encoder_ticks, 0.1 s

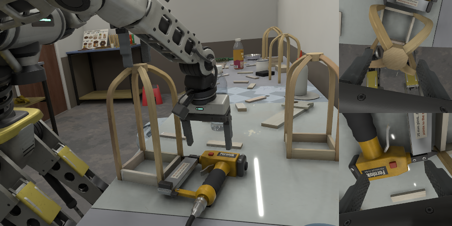R joints 99 22 -129 83 110 -45 163, 509 -98 81, 8 19 -98, -92 39 0, 88. L joints 112 0 -95 90 -68 86 -115, 356 -81 294, 0 0 -100, -39 -92 0, 70. Torso joints 303. Base. Camera 474 -738 359, -8 95 -29, 99 5 -9
3179,2299,575,2989,3298,1540,3902,88,3322,2053,968,3072,1275,3025,736,70,303,0,0,2048

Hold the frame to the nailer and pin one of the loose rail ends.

3179,2299,575,2989,3298,1540,3902,88,3299,2054,949,3089,1251,3000,747,70,303,0,0,2048
